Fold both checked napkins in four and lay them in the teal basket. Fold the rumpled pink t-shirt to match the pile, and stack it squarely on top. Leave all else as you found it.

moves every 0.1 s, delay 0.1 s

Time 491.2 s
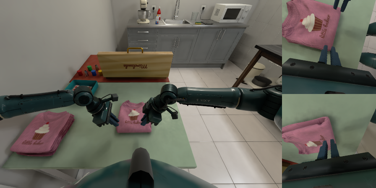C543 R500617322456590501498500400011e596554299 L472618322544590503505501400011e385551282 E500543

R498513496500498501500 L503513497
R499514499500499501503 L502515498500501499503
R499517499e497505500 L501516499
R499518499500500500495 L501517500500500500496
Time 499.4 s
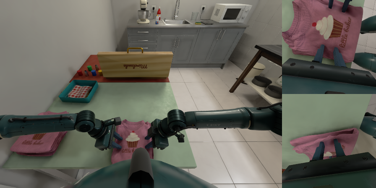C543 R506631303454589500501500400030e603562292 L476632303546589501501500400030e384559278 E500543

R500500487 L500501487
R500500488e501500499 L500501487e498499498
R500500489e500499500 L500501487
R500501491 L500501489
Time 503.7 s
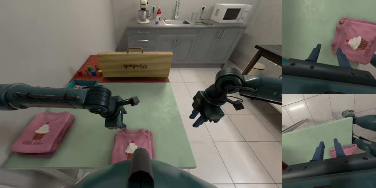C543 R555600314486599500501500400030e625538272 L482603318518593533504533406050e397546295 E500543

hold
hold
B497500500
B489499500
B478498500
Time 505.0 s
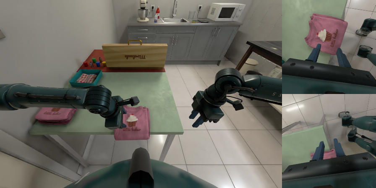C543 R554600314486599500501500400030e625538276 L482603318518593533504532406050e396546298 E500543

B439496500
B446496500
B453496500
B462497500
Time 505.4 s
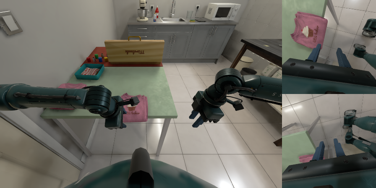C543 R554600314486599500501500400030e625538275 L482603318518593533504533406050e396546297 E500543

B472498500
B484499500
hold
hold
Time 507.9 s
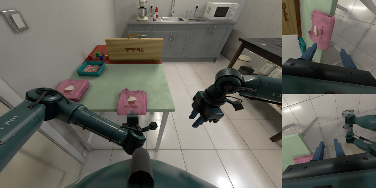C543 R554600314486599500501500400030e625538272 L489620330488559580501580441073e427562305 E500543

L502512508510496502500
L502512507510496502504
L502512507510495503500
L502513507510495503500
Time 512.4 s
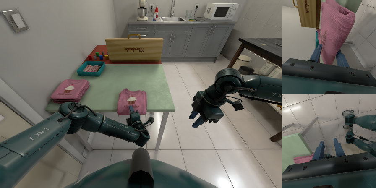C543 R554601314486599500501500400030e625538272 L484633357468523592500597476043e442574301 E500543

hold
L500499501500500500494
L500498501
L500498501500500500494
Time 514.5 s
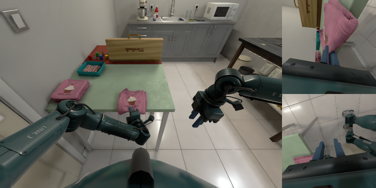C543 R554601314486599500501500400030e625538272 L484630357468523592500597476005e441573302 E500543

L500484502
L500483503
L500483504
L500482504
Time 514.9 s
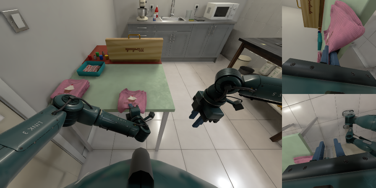C543 R554600314486599500501500400030e625538272 L484623358468523592500597476005e439568304 E500543

L500481504
L500481505
L500480507e497484505
L500478508
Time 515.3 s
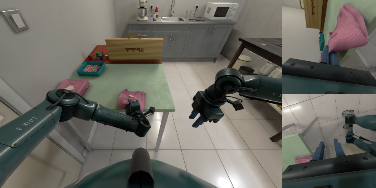C543 R554600314486599500501500400030e625538272 L484615360468523592500597476005e437563306 E500543

L500477510499500500500
L500477511
L500478512
L500477512
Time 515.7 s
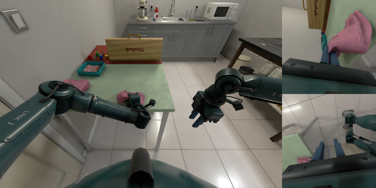C543 R554600314486599500501500400030e625538272 L484606364468524592500597475005e435556308 E500543

L500477512
L499478511
L499479511499500500500
L499479510e497484502
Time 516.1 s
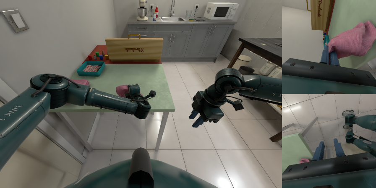C543 R554600314486599500501500400030e625538272 L483596369468524592500597475005e433551309 E500543

L498479510
L498479510
L497479510
L497479510499500499500
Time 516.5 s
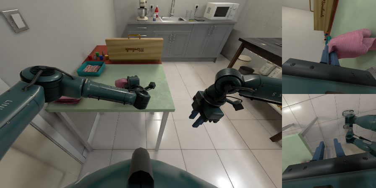C543 R554600314486599500501500400030e625538272 L483588373468525591500596473005e432545309 E500543

L497481510
L498488506500500500500
L499496502
hold
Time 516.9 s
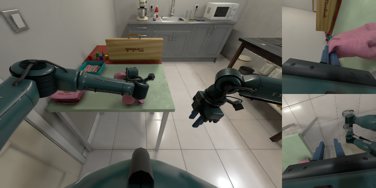C543 R554600314486599500501500400030e625538272 L482580377468526591500596472005e430541309 E500543

hold
hold
hold
hold
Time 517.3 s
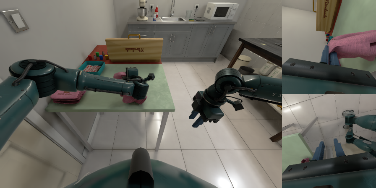C543 R554600314486599500501500400030e625538272 L481580377468526591500596473005e430541309 E500543

hold
hold
hold
hold
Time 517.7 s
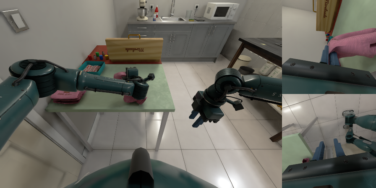C543 R554600314486599500501500400030e625538272 L481580377468526591500596473005e430541309 E500543

hold
hold
hold
hold
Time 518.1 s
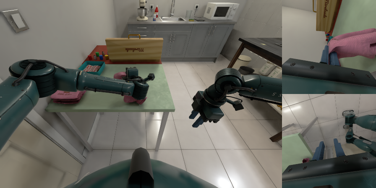C543 R554600314486599500501500400030e625538272 L481580377468526591500596473005e430541309 E500543

hold
hold
hold
hold
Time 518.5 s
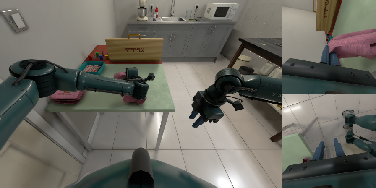C543 R554600314486599500501500400030e625538272 L481580377468526591500596473005e430541309 E500543

R498498508501501506500
R496496516501502512500
R496495520501502515500
R496495520502502516500
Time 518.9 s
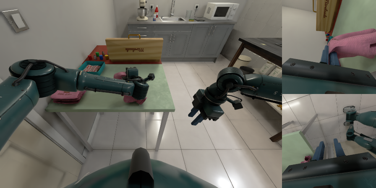C543 R553600317478598501499501400030e626539270 L481580377468526591500596473005e430541309 E500543

R495495520502502516500
R495495520502502516500
R495495521502502515500
R496495520502502515500
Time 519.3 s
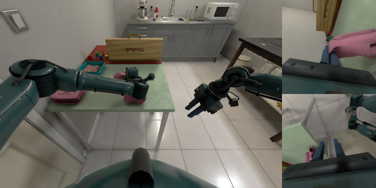C543 R551598326456590504496502400030e627541268 L481580377468526591500596473005e430541309 E500543

R495495520502502515500
R496495520502502516500
R495495520502502516500
R495496520502502515500
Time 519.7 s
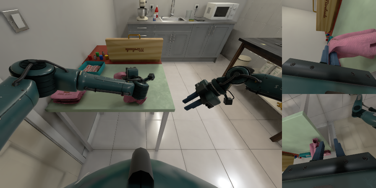C543 R549595334437578507493503400030e627544268 L481580377468526591500596473005e430541309 E500543

R495495520502502515500
R495495520502502515500
R496495520502502515500
R495495520502502515500
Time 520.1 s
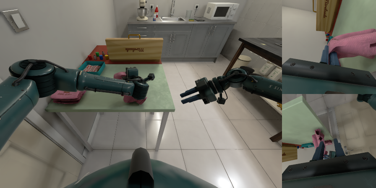C543 R547593343422562511489504401030e625548270 L481580377468526591500596473005e430541309 E500543

R496495520502502516500
R495495520502502516500
R495495520501502515500
R495495519501502515500
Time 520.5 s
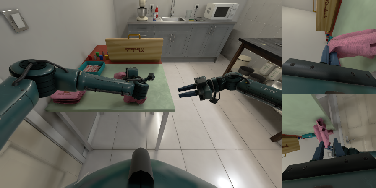C543 R545591352410542515485503401030e622555274 L481580377468526591500596473005e430541309 E500543

R496496519502502515500
R496496520502502515500
R495495520502502516500
R495496518502502515500
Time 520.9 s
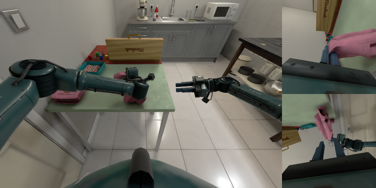C543 R543589360404521518482501402030e616562278 L481580377468526591500596473005e430541309 E500543

R497498511501502509500
R499499504
hold
hold
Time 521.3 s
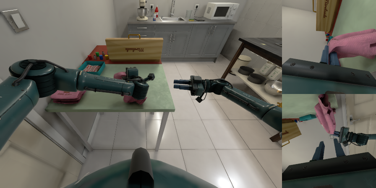C543 R542588365402507520480500402030e611567281 L481580377468526591500596473005e430541309 E500543

hold
hold
R500499501
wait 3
R503500495499500496500e507491498 L501497501499500500500
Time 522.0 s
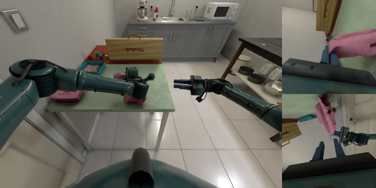C543 R542588365402507520480500402030e611567281 L481580377468526591500596473005e430541309 E500543

R506500491499499492500 L503494501498500500500
R508499488499499491500 L504492501498500500500
R507500488499500491500 L504493501498500500500
R507500488499500490500 L503493502
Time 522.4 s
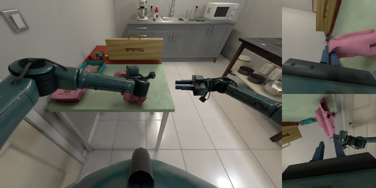C543 R544588362403516519481501402030e615563279 L482579377468528591500596470005e430540309 E500543

R507500488499500490500 L503492501499500500500
R507499488499500491500 L503492501498500500500
R506500488499499491500 L504493501498500500500
R506500488499499490500 L504493501498500500500
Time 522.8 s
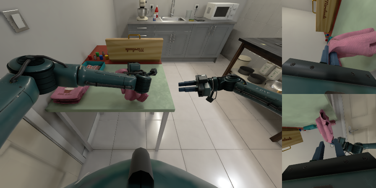C543 R547588357406529519480502402030e620558275 L484575378468530590500595468005e431538310 E500543

R506501489499500491500 L503494501498500500500
R504499493499500495500 L502495501
R502500497
hold
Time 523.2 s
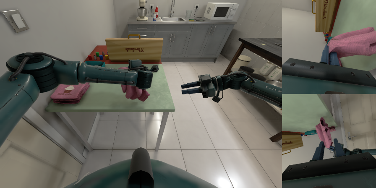C543 R549588353410540519481503402030e623553272 L485573378468532589500594466005e432537310 E500543

hold
hold
hold
B504500500
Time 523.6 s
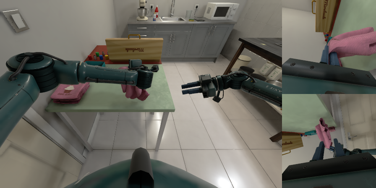C543 R549588353410540518481503402030e623553272 L485573378468532589500594466005e432537310 E500543

B513501500
B525502500
B536502500
B546503500
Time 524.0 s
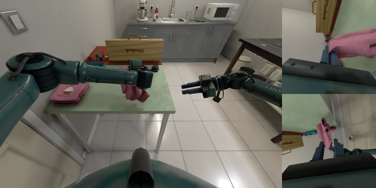C543 R549588353410540518481503402030e623553272 L485573378468532589500594466005e432537310 E500543

B554503500
B561504500
B565504500
B567504500
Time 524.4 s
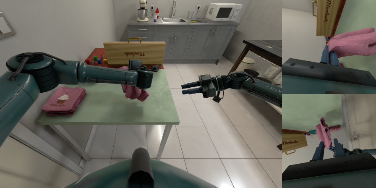C543 R549588353410540518481503402030e623553272 L485573378468532589500594466005e432537310 E500543

B567504500
B565504500
B562504500
B555504500
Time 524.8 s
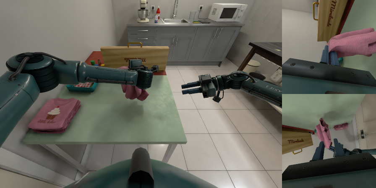C543 R549588353410540518481503402030e623553272 L485573378468532589500594466005e432537310 E500543

B547503500
B538502499
R500499499 B527502499
B516501500
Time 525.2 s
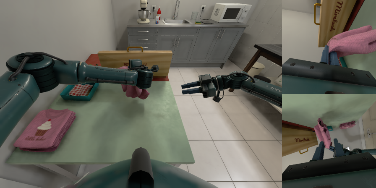C544 R549588353410540518481503402030e623553271 L485573378468533589500594466005e432537309 E500543

hold
hold
hold
hold
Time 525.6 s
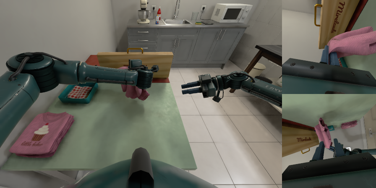C543 R549588353410540518481503402030e623553272 L485573378468532589500594466005e432537310 E500543

hold
hold
hold
hold
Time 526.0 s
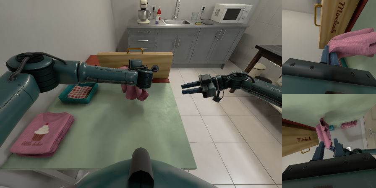C543 R549588353410540518481503402030e623553272 L485573378468532589500594466005e432537310 E500543

hold
hold
hold
hold
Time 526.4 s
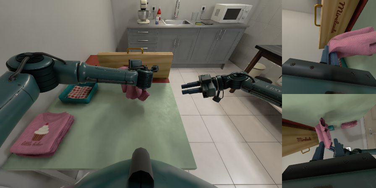C543 R549588353410540518481503402030e623553272 L485573378468532589500594466005e432537310 E500543

hold
hold
hold
hold
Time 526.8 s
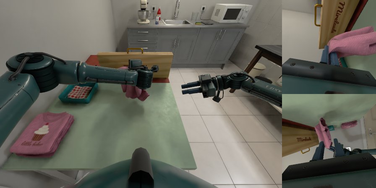C543 R549588353410540518481503402030e623553272 L485573378468532589500594466005e432537310 E500543

hold
hold
hold
hold
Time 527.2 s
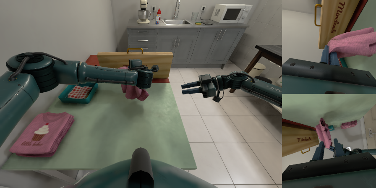C543 R549588353410540518481503402030e623553272 L485573378468532589500594466005e432537310 E500543

hold
hold
hold
hold
